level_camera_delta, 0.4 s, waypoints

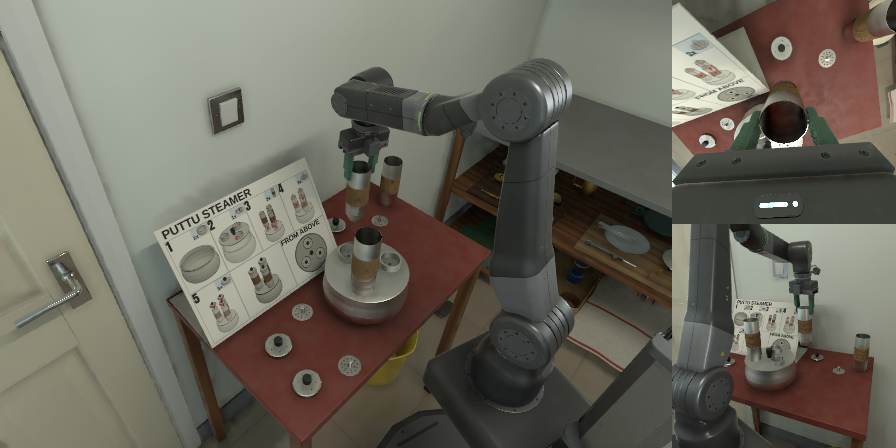R 85 643 909, -3 100 6, 87 -1 50, 57. Base. Camera 916, 3 67 74, 100 -4 0

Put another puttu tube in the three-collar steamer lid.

R486477407499503501490 B500500500
